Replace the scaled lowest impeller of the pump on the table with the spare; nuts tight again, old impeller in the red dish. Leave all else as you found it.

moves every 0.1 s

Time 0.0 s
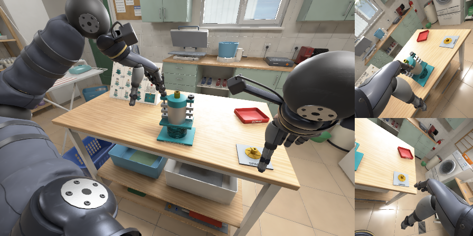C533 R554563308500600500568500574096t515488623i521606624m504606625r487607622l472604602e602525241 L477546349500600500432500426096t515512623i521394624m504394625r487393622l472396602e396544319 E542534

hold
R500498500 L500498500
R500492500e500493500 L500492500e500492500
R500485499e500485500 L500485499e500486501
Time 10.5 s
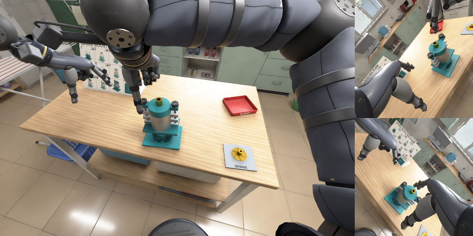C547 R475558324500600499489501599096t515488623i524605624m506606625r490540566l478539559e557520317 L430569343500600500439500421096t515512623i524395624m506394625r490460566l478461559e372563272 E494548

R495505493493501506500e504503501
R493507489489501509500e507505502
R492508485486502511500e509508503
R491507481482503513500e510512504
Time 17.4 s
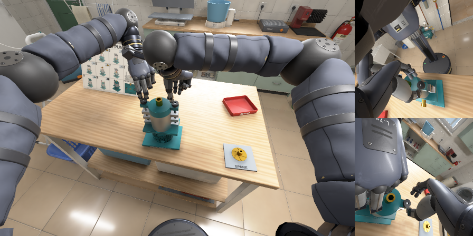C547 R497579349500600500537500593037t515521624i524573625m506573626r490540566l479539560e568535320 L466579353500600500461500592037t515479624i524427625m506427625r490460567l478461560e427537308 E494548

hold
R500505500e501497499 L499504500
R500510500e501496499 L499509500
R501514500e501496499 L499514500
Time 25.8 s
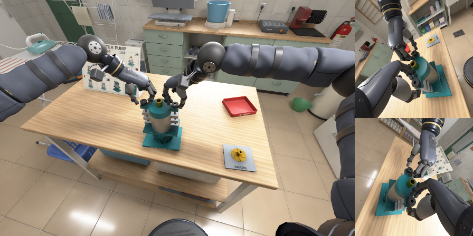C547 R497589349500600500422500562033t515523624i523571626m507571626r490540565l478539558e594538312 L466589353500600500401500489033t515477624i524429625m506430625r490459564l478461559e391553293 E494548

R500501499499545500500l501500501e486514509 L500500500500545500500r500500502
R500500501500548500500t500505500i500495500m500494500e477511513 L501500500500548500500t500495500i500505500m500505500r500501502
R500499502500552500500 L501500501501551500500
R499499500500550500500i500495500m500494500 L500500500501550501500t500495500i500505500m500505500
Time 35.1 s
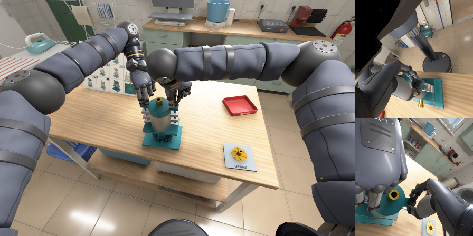C547 R497587349500600500537500593023t515526625i524563625m507565626r490540566l479539559e569536320 L466587353501600499461501592023t516474625i524437626m507434625r490460566l479461559e425546309 E494548

R500501499500483500500t501509498i500498499m499496498 L500500500500482501500t500486497i499504499m499508498r500500498l500500499
R500500499499459500500t501516496i499495498m499492497r500500497l500500497 L500499501500459501500t501483496i499505498m499509498r500500497l500500497e460497487
R501500499499447500500t501519494i499492497m499490496l501500497 L500500500500447500500t502483495i498507497m499508497
R501499499500445500500t500520494i498491497r500500497e546510486 L500499500500445500500t502482494i498509497m500510496r500500497
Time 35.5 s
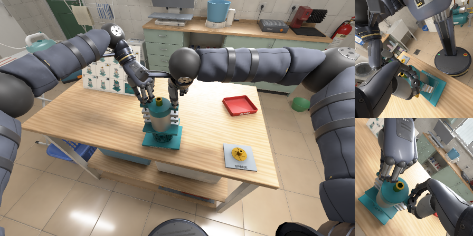C547 R497587349500600499478501598019t517529624i524562625m506564625r490540563l479539557e581539318 L466587353500600500416500554019t515470624i524437625m506436625r490460563l479461557e411544305 E494548

R501499500501447501500t500521493i498490497m500489496r500500497l501501498e540508485 L500499500500447500500t502480494m500511496r500500497l501499498
R501499500500450501500l501500498e531506487 L500499500501450499500t503479493i498511497m500512496l501499498
R501499501500453501500r500500497l500500498 L500499500501453499500t502478492i498511496m499512495r500500497l501499498
R501499501500456501500t499520493r500500497l500500498 L500499501500455499500r500500497l500500498
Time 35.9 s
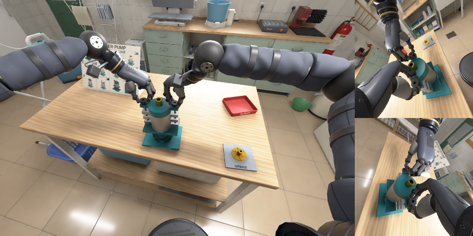C547 R497587349501600500419501558018t517530624i523562625m506563625r490540560l479540554e593542313 L466587353500600499401500484018t516470624i523437625m506436625r490460560l479460554e392542294 E494548

R501499501500457501500 L499499501500457500500l500500498
R501500501500458501500r500501497l500501498e495512504 L499499501501459500500r500499497l500500498
R500499501500460501500 L500499501501461500500
R500499502500461501500 L499499501500461500500
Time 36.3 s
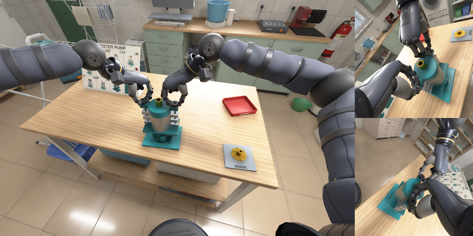C547 R497588349500600500400500502018t516530624i523562625m506564625r490541557l479541552e591548315 L466588353500600500428500430018t516470624i523437625m506436625r491459557l479460552e387533287 E494548

R500500502500461501500r500501499l500501499e477511511 L499499501500461500500m500512495r499499499l500499499
R500500501500461501500 L499499501500462500500e511482501
R499499501500460500500 L499499501500461500500e511500509
R499499502500454499500t498519493r499501499 L499499501500454500500r500498499l500499499e517508518
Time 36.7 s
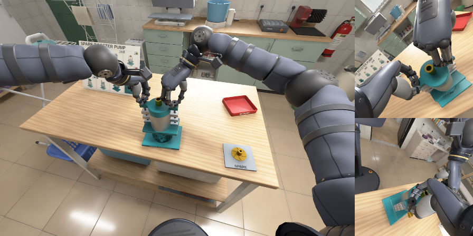C547 R497587349500600500417500445018t516530624i523562625m506564625r490542557l478542551e579552320 L466587353500600500480500402018t517470624i523437625m506436625r490458556l478459551e390526287 E494548

R499500501500452500500t498515496i499492498m500492497r500501499 L499499501500451500500t501483495i499509498m500509497r500499499
R499499501500469500500t499505499i500497499m500497499r500501500 L499499501500468500500t500494498i500503499m500503499r500500499l500500501
R499499501500492500500t500499500i500501500m500501500r500499500 L499499501500493501500t500501500i500499500m500499500r500501501l500501501
R498500501500520500500t500498500i500502500m500502500e519499496 L499500500500521501500t500501500i500497500m500497500r500501501e499500498
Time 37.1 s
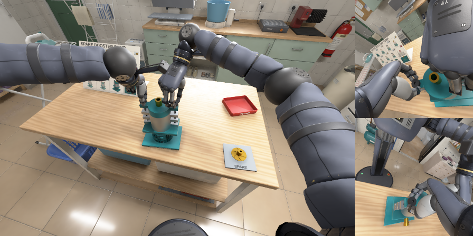C547 R497587349500600500438500422021t517528624i524564625m507565626r490542556l478542551e567552322 L466587353500600500511500401022t517473625i524436625m506436625r490458556l478459551e397526293 E494548

R499500500500540500500t500497500i499503500m500503500 L499500499500541500500t500502500i500496500m500496500
R500500500500545500500t500497500i499504500m500504500 L499500499500546499500t499502499i500495500m500495500
R500500500500543500500t499495500i499506500m500505500r500500502l501498502e537495488 L499500500500543499500t498504499i500496500m500495500r500501502l500500502e485512490
R499500500500540501500t499497500i500505500r500499506l501497503 L499500500500541499500i500497500m500497500r500501506l501501503
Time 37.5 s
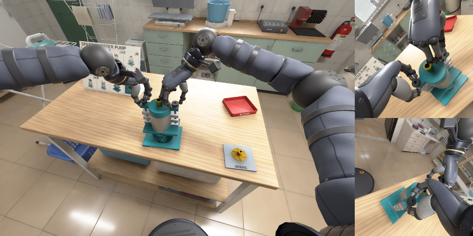C547 R497588349501600500403501476031t516524624i523569626m507570626r490541557l479540552e584551318 L466588353499600500449499414030t517476624i524431625m506430625r490459558l478459553e389530287 E494548

R500499500500539501500m500502500r500499505l500498506e528485487 L500499500500541498500t498502500
R501499500500540501500i501500500 L501500500500540499500l501502504e495535505
R500500499500540500500r500500502l500500503 L500500500500540499500r500500502l501502503e502544512
R499500499500540500500r500500502l501500502 L499500500500540499500r500500502l501501503e510544516
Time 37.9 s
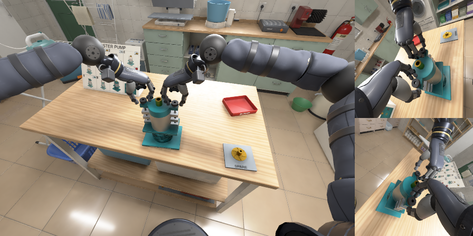C547 R497587349500600500404500527033t515523624i524571625m507571626r490540562l478539557e593543313 L466587353499600500413499451033t515477624i524430625m506429625r490460563l479461557e387543289 E494548

R499499500500541501500r500500502e502477495 L500500501500541499500r500500502l500500502e519535518
R500500500499542500500r500500502l500500502e495488501 L500501500500543500500r500500502
R501499500500544500500r500500502l500500501e488506508 L501500500500544500500r500500502l500500501
R501501500500547500500t500504500i500495500m500494500r500500502e477512513 L501501500500547500500t500496500i500504500m500505500l500500501
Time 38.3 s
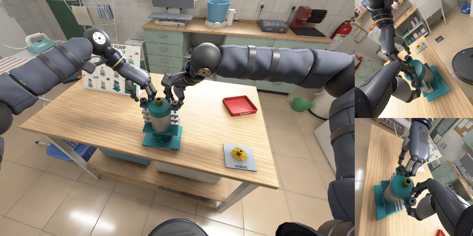C547 R497587349500600500445500584033t515523624i524570626m507571626r490540565l478539559e592539314 L466587353500600499402500521032t515477624i524430625m506429625r490460566l479462559e397553298 E494548

R500500501500552500500 L500500501501551500500
R499500500500552500500t500504500i500494500m500494500 L500500501501551500500i500504500m500505500
R499499500500542500500t499504500i500494500m500494500e462491511 L500499500500542501500t500497500i500504500m500505500
R499500499500533499500t500499500i500494500m500494500 L500499499500532501500t500497500i500504500m500505500
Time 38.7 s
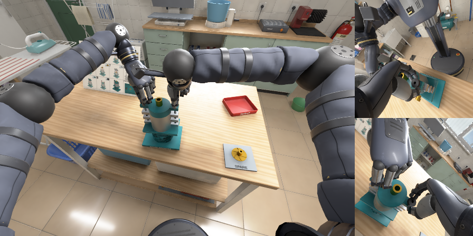C547 R497587349499600500510500600022t515526625i524563626m507564626r490540566l479539559e578538319 L466587353501600499437501578023t515473624i524435625m506435626r490460566l478461559e416552307 E494548

R500500499499530499500i500494500m500499500e471493506 L500500499501529501500t500502500i500505500m500501500e528483508
R500501499499524499500t501504499i499498499m499497498e476491503 L500500500501524501500t500498500i500501500m500502499e522476504
R500500498499513499500t501514497i499495498m499493497r500500498l500500499 L499499500501512501500t501488497i499504499m500504498r500500498l501499499
Rt502522494i498491496m499489495r500500497l501500497 L498499500500503501500t502480494i498509497m500509496r500500497l501499497
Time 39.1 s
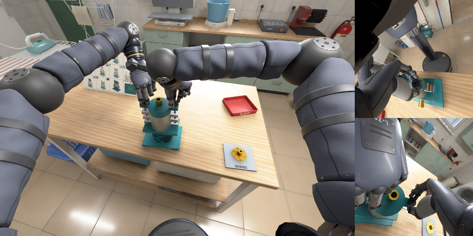C547 R497587349499600500537500593020t515528624i524562626m506563626r490540565l478539559e568535320 L466587353501600500461500592021t515472624i524436626m506437625r490460565l479461559e425545309 E494548

Rt502523493i498487496m500487495 Lt502481494i498510497m500510496
Rr500500497l501501497 Lt502480494i498511496m500511495r500500497
R500500499500491500500i497488496r500500497l501501497 L499499499501491500500t502481494r500500497l500500498
R500500499500470500500 L499500499501470501500l500500498e469500492
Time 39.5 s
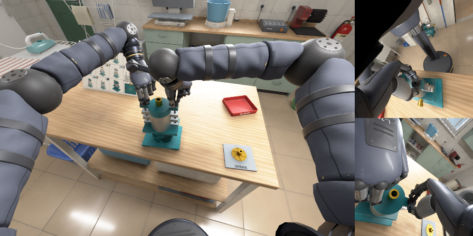C547 R497587349500600500527500596018t515528624i524561626m507562626r490540561l479540555e569535320 L466587353500600500451500587019t514471624i523436625m506437625r490460561l479460555e423545309 E494548

R500500499500452500500t501522493r500500497l500500498e542506490 L499499500500452501500r500500497l500499498
R500500499500446500500 L499499500500445500500
R500500499500446500500r500501497l500500498e542513486 L499499500500445499500i499510497r500499497l500499498e444498473
R500500499500449500500e535506486 L499499500500448499500
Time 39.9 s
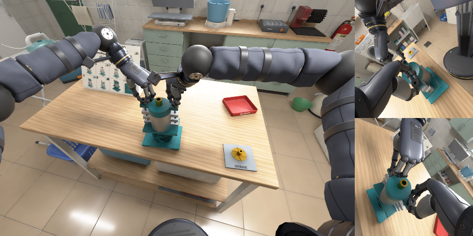C547 R496587349501600500451501587019t516528624i524561626m506562626r490540558l479540553e587539315 L466587353499600500404499528019t514470624i524436625m506437625r490459559l479459553e402545301 E494548

R501500499500452501500 L499499500500451499500
R501500499500455501500t500522493r499501499l500501499 L499499500501453499500t504481494r500499498l500499498
R501500500500456501500 L499499500501455499500e476477476
R501500500500457501500e497511503 L499499499500457499500
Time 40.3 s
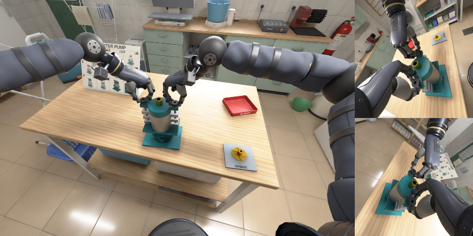C547 R497587349500600500407500537018t516528624i524561626m506563626r490541557l478541552e594544313 L466587353499600500408499461019t515470624i525436625m506437625r490458556l478458551e389539290 E494548

R501500500500460501500r500501499l500501499 L499499499500460499500r499499499
R501500501500462500500 L500499499500462499500
R500500501500463500500 L500499499500462500500
R500500501500462500500e474509512 L500499499500462500500
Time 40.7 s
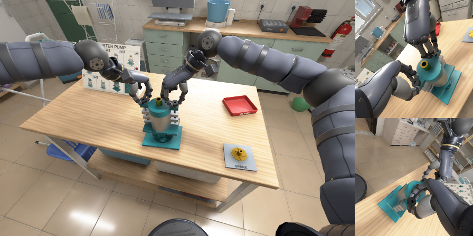C547 R497587349500600500402500481018t516529624i524561626m506563626r490542556l478542551e588549316 L466587353500600499444499417019t516470624i525436625m506437625r490458556l478458551e388526286 E494548

R500500501500462500500 L500499499501461500500e512484503
R500500501500458500500 L500500499500458500500e512502512
R500500501500451499500 L500500500500451500500e521503519
R500500501500457499500t499512497i499493498m500493498r500501500 L500499500501457500500t501490497i499506498m500506498
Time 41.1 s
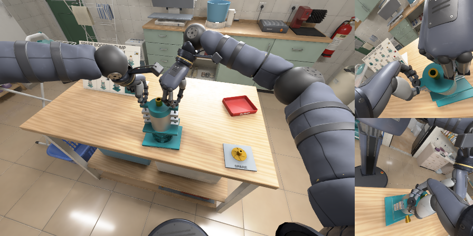C547 R497587349500600501434500425018t516529624i524561626m506563626r490542556l478542551e573551321 L466587353500600499506499400019t516470624i525436625m506437625r490458556l478458551e395524290 E494548

R500500501499477500500t500501500i500499500m500499500r500501500 L501499500501478500500t500499500i500501500m500501500
R500500501499504500500t500498500i500501500m500501500r500499500 L501499500500504500500t500501500i500499500m500498500
R500501501500530499500t500497500i499503500m500502500r500499500 L500500500500530500500t500502500i500497500m500497500
R500501500500544499500t500497499i499503499m500503499e542498490 L500500500500544500500t500503500i500496500m500496500e474511484
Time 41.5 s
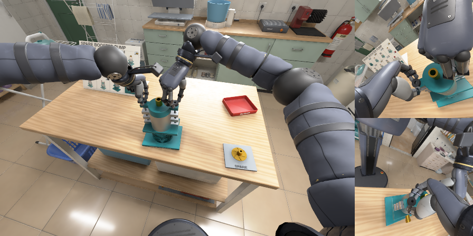C547 R497587349500600500422500438024t516526624i524565626m507565626r490542556l478542551e573552321 L466587353500600499488499401024t516473624i525433625m506435625r490458556l478458551e395525290 E494548

R500500500500545500500t500494500i499508499m500508499r500500502l500499501 L500499500500545500500t499504500i500495500m500494500r500501502l500501501
R500499500500542501500m500506499r500500504l500499503 L501499500501542499500t499504500i499496500m500495500r500501504l500502504e484513491
R500499500500540501500t499498500i500505500r500499503l501498504 L501500500500540499500i499498500l501503504
R500499500500540501500t499501500i500501500r500499506l500500504e525481487 L500499500500539499500r500501506l501501505e492529503
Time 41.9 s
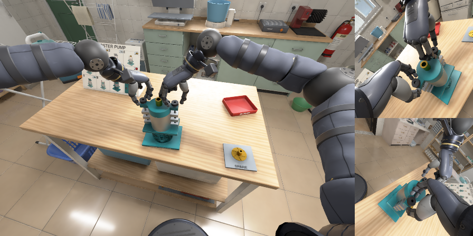C547 R497587349500600500400500496035t515521624i524572625m507571625r490541560l478540554e588549316 L466587353499600499432499426033t516477624i524429625m506429625r490459560l478461555e387530286 E494548

R500500499500540501500l500499503 L500499500500539499500e496542509
R500500499500540500500i500499500r500500504 L499500500501540499500r500501505l500500503e504546514
R499500500500540500500r500500502l500500502 L499501500501541499500r500500502e513541518
R500499500500541501500t500504500i500496500m500496500r500500503l501500503 L500501500500542500500t500496500i500504500m500504500r500500502l500500502
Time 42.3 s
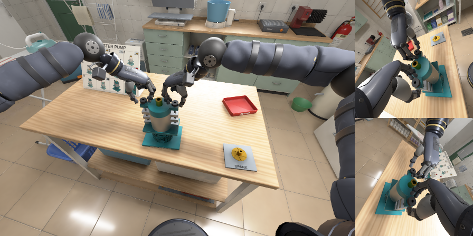C547 R497587349500600500415500553033t515523624i524571625m507571625r490540564l478540557e594539312 L466587353501600500402500478033t515477624i524429625m506429625r490460565l478461558e389549291 E494548

R500499499500543501500t500505500i500496500m500495500r500500502e493497503 L501500501500544500500i500505500m500505500
R500500500499545500500i500495500m500495500e484510510 L501500501500545500500t500496500i500505500m500505500r500500501
R500500501499549500500t500504500i500495500m500495500 L501500500500548500500t499496500i500505500m500505500
R499500501500553500500t500501500i500496500m500495500 L500500500501552501500i500505500m500505500
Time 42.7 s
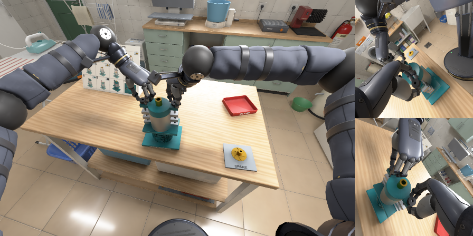C547 R497587349499600499470500595023t515527624i524565625m507565625r490540566l479539559e587537315 L466587353501600499411501546023t515473624i524435626m506435625r490460566l478461559e403552301 E494548

R499500500501541499500t500499500i500495500m500495500e475494510 L499500500501540500500t499501500i500506500m500505500e540493518
R500499500501519499500t501504499i500499500m500498499e482495505 L499500500500519501500t500496499i499503499m500502499
R500499499499491499500t502514497i499496499m499495498r500500498l500500498 L499500500500490502500t501487496i498507497m500505497r500500498l501500498
R499500499499464499500t502519495i498494498m499494497r500500497 L499500500500463502500t502478494i498511496m499508496r500500497
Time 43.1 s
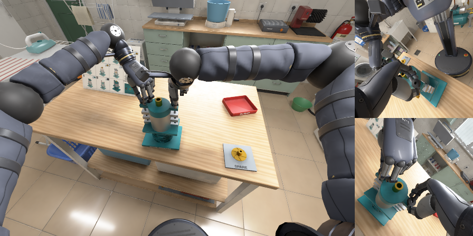C547 R497587349500600499481500598020t516528624i524564626m506563625r490540565l479540558e581535317 L466587353500600499417500556020t514472624i524436625m506437625r490460565l479461558e411551305 E494548

R499500499500451500500t501517495l501500497e535512488 L498500500500451501500t503478493i498511496m499509496l501499497
R500500499500451500500t501517495i499491497m500493497r500500497 L499499500501450500500i498512496m499510496r500500497
R500500500500453501500t501520493i499490496m500492496r500500497l501501498 L499499500501452500500t505479493r500500497l501500498e462495474
R499499500500455501500t501520493i498488496m500490496l500500498 L499499500501454499500i498513496l500500498
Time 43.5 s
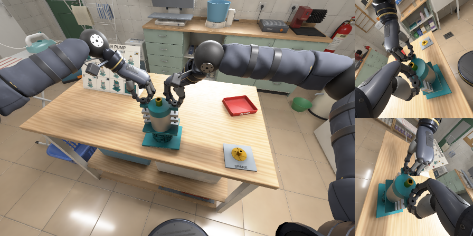C547 R497587349500600500426501567019t516529624i524563625m506563625r490540562l479540556e593541313 L466587353499600499400499496018t514470624i524436625m506437625r490460562l479460556e393551295 E494548

R500499500500457501500i498490496m500491496r500500497l500500498 L499499500501456499500r500500497l500500498e475481478
R499499500500457501500l500500498e495512504 L499499499500457499500
R499499500500457500500t500520493r500500497l500501498 L499499499500457500500r500499497l500499498
R499499500501457500500 L500500499500457500500
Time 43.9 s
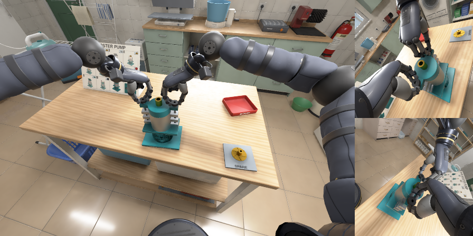C547 R497587349500600500400500501019t516530624i524564625m506563625r491540559l479540553e591547314 L466587353500600499429499430018t515470624i524436625m505438625r490459558l478459553e386542288 E494548

R499499500500457501500 L500500499501457500500
R499499500500457500500r499501498l500501498e469507513 L500500499501458500500r500499498l500499498e508498507
R499499500500455500500 L500500500500455500500
R499499500501450499500 L500500500500450500500
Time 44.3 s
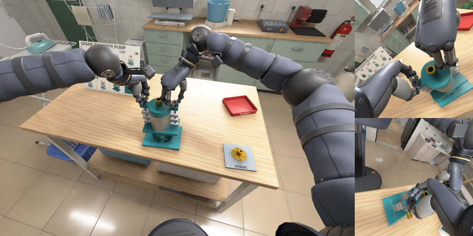C547 R497587349499600500421499439019t516530624i524564625m506563625r490541557l478542551e578551320 L466587353501600499487499401018t515471624i524436625m505438624r490458556l478458551e389539290 E494548

R499499499500456500500t499511497i499494498m500495498 L500499500500456501500t502488497i499507498m500505498
R499499499500477500500t500501500i500499500m500499500r500500501l500500501 L500499500500477501500t500499500i500501500m500501500r500500501l500500501
R500499500500503499500t500499500i500501500m500501500e503495499 L500500500500503501500t500501500i500498500m500498500
R500499500500527498500t500498500i500503500m500503500 L500500499500528500500t500502500i500497500m500497500
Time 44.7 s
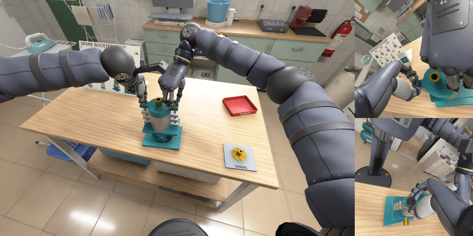C547 R497587349499600500434499425022t516528624i524566625m506564625r490541557l478542552e568551322 L466587353500600500507500400022t515473624i524435626m505437625r490458557l478458552e395537294 E494548

R500500499500542499500t499497500i500504500m500504500 L500500499500543500500t500502500i500496500m500495500
R500500499500546500500t500496500i500505500m500505500r500500502l500499501 L500500499500546500500t500504500i500494500m500494500r500501502l500501501
R501500499500545500500t500496500i500503500m500505500r500500504e539493486 L501500499500545500500m500494501r500501504l501502504
R501500500500544500500r500499503l501498504 L500499500500544499500i500497500
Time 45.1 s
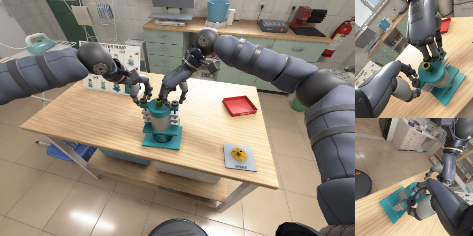C547 R497587349500600500402500482032t515523624i524570625m506569625r490541560l478541553e585551317 L466587353499600499443499418032t515477624i524429626m505430625r490459560l478460554e386543288 E494548

R501500500500544500500t500499500i500501500m501502500r500500502l501499503 L499500500500544499500m501498500l500501502
R500501499500543500500r500500502l501498503e521482488 L499500500500543499500r500500502l501502503
R500500500500541501500r500500502l501499503 L500500501500542499500r500500502
R500499500500541501500t500505500i500496500m500496500r500500505l500500504 L500500501500541499500t500495500i500506500m500504500r500500505l501500504
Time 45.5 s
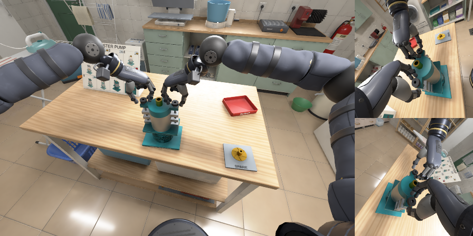C547 R497587349500600500410500544033t515522624i524571625m506571625r490540563l479539557e594543313 L466587353500600499405500468033t515477624i524429626m506429625r490460563l479462558e388549291 E494548

R500499499500541500500 L501500500500541499500
R500500499500542500500m500496500e490492504 L501500500500542500500t500495500i500506500m500504500e528504519
R500500500500545500500t500504500i500496500m500496500 L500500500501545500500t500496500i500506500m500504500
R500500501500544500500i500496500m500496500 L500500500501543500500t500496500i500506500m500504500
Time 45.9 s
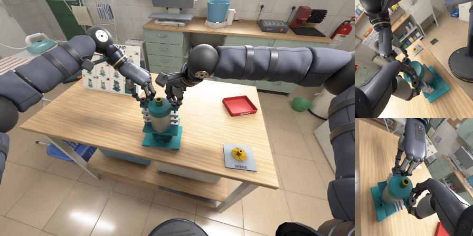C547 R497587349499600500455500589023t515527624i524565625m506565625r490541566l478539559e590538314 L466587353501600500405501532022t515472625i524436626m506434625r490459566l479461560e399552299 E494548

R499499501500527500500t500499500i500496500m500496500 L500500500500527500500t500499500i500502499m500499500
R499500500500505499500t500501500i500501500m500501500 L500500500500505501500t500490497i499504498m500502499r500500499l500500499
R500500499500479499500t501510497i499498499m500497498r500500499l501500499 L499501500500478501500t501481494i498508497m500506497r500500497l500500497
R500500499500460500500t502520495i498494498m500494497r500500497l501500497 L500500500500460501500t501477492i498511496m499510496
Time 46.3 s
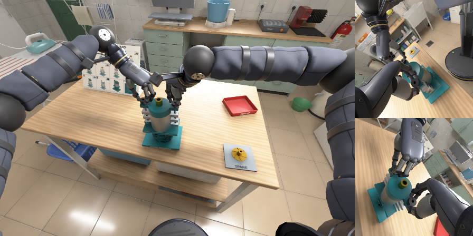C547 R497587349500600500449500586021t516528624i524564625m506564625r490541566l479539559e588537315 L466587353500600499403500525019t515469624i524436625m506434625r490459564l479461558e402553301 E494548

R501500500500455500500t502524492i498490497m499490496e521512492 L500499500500455500500t502479493i498511496r500500497e465493475
R500500501500456500500t501522493m499490496r500500497 L500500501500456500500i498512496m499511496r500500497l501499498
R500500502500456501500i499490497m499489496r500500497l501500498 L500500501501457500500l501499498
R500500502500456501500m500489496l501500498e498515503 L500500501501457500500r500500497l501499498
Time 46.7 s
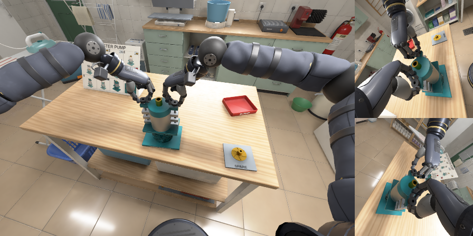C547 R497587349500600500407500537019t516530624i523563625m505564624r490540562l479539556e594543313 L466587353499600500408499460018t515470624i524437625m505435625r490459561l479460555e389549292 E494548

R500499502500457501500t500521493r500500497l500500498 L499500501500457499500t502479493r500500497l500500498
R500499502500457500500r500500497l500500498 L499499501500457499500e494480492
R499499502499456500500 L500499501500456500500r499499497l500500498
R499499501499454500500r500501497l500501498 L500499501500455500500e509493507
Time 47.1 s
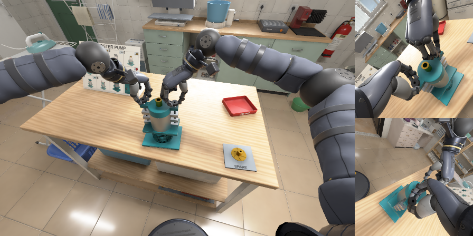C547 R497587349501600500404501473019t516530624i524563625m506564625r490540559l479540553e586549317 L466587353500600500451500413018t515470624i524437625m505436625r490459558l479460553e385542288 E494548

R499499501500453501500 L499500501499453500500
R499499501500451501500e456499513 L499499501500451500500i498511497r500499499l500499498
R499498500499455500500t500521493r500501499l500501499 L499498501500455500500
R499498500499473500500 L499498501500473500500
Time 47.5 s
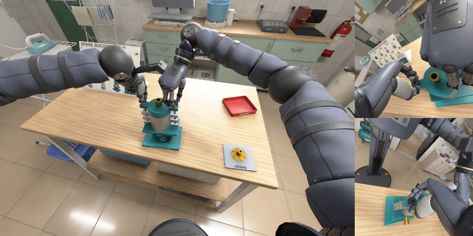C547 R497587349500600500440500420019t515530624i524562625m506564625r490541557l478541552e569551322 L466586353501600500515500401018t516470624i524437625m505436625r490458557l478459551e394539294 E494548

R498499500500490500500 Lt500478492r500499499
Rr499501499l500501499
hold
R499498500t501520494i499492498 L498498500t501480493m500509497
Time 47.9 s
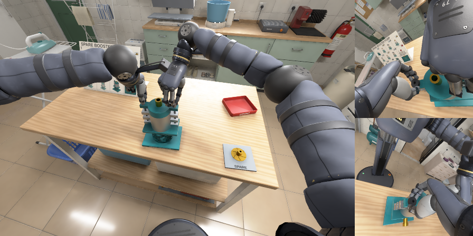C547 R497586349500600500443500418019t515530624i524562625m506564625r490542556l478542551e566551323 L466586353500600500518500402018t515470624i524438625m505436625r490457556l478458551e396539296 E494548

R499492499499503500500t501518494i499493498m500490496 L497492500500501500500t501481494i498510497m501508497
R501487497500508500500t500517495m500491496 L494487499500502500500t501483494i498509497
R508488490500517500500t500516495i499494498 L483489497500505500500t501483495m500508497
R516494483500526500500t501515495 L473497493500509500500t501484495i498508498
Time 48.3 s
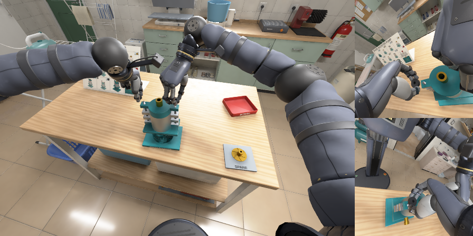C547 R499582346500600500429500430019t513530624i524562625m507565625r490542556l478542551e573549321 L461582352500600500513500401019t514470624i524438625m506435625r490457556l478458551e393537293 E494548

R522504477500535500500e561502480 L464511491500512500500m499508497
R525513474500541500500t502515496m499491497e567502471 L460525491500514500500t502485496e462518465
R523522476499543501500e562504467 L463537492500514499500e466521465
R520527479499543501500t502514496i499495499e551503467 L469544493500514499500i499508497m500507497
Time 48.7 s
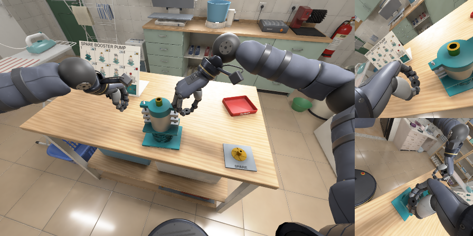C547 R509589336500600500401500483019t514529624i524562625m506564625r490542556l478542551e599550310 L445594349500600500492500400019t514470624i523437626m506435625r490457556l478458551e377544279 E494548

R517532482499543500500e541502469 L475549495500515500500
R515534484500542500500 L481551496500515500500
R512534487500541500500 L486551497500514500500i499507498
R509533489500539501500 L490549498500513500500
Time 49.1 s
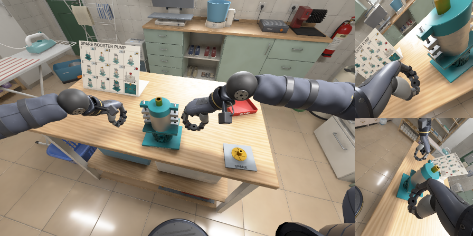C547 R515603330501600500410500544019t514529624i524562625m506564625r490542556l478542551e613551299 L437616347500600500471500404019t514470624i524438625m506435625r490457556l478458551e371554271 E494548

R507536491500540501500e504525496 L493549498500512500500e499514496
R506537494500541500500 L496546499500512500500
R505537496500542500500 L498537500501510500500
R504538497500543500500 L499526500501507499500
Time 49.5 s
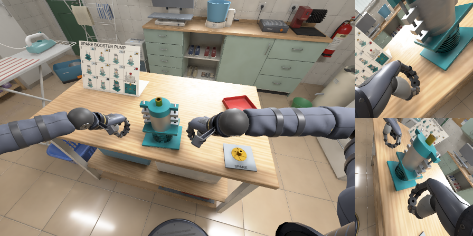C547 R517619326499600499451500587019t514529624i524562625m506564625r490542556l478542551e612562299 L435634347500600500455500410019t514470624i524437625m506435625r490457556l478458551e371561270 E494548

R502539498501543499500 L499514500
R501539499501541499500 L500505500500501500500
R501532499500534499500e468529514
R501524500500526499500e474516512
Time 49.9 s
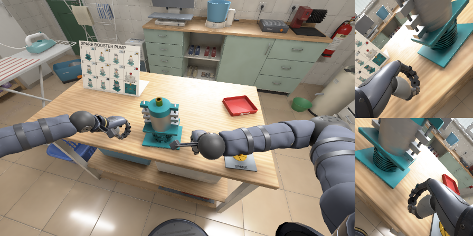C547 R518634326499600500504500600019t514529624i524562625m506564625r490542556l478542551e600577305 L436637347500600500454500411019t514470624i524437625m506435625r490457556l478458551e372562270 E494548

R501513501500515499500e484507508
hold
R500500500
hold
hold
